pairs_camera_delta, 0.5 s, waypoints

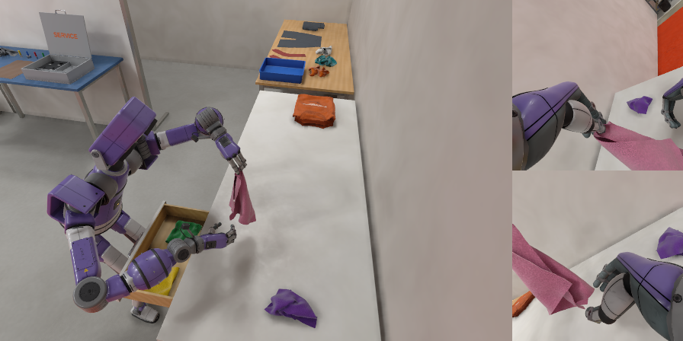R -125 229 1221, 25 -33 91, 96 22 -18, 38, tips 15 20 124, 21 73 126, 4 74 125, -12 74 122. L -69 -3 1134, 40 74 54, -43 -36 83, 0, tips 16 -44 125, 22 -53 126, 3 -45 125, -12 -47 122. Base. Camera 1956, 2 -75 -66

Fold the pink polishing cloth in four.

R: position x=+9 y=-15 z=+14 rotation rx=-0.6 ry=+1.5 rz=-0.4 grip=+1 thumb thumb_x=+0 thumb_y=+0 thumb_z=+0 index index_x=+0 index_y=+1 index_z=+0 middle middle_x=+0 middle_y=+0 middle_z=+0 ring ring_x=+0 ring_y=+0 ring_z=+0 | L: position x=+0 y=+0 z=+0 thumb thumb_x=+4 thumb_y=-40 thumb_z=-21 index index_x=-4 index_y=+26 index_z=-13 middle middle_x=+3 middle_y=+9 middle_z=-6 ring ring_x=+0 ring_y=-1 ring_z=+0
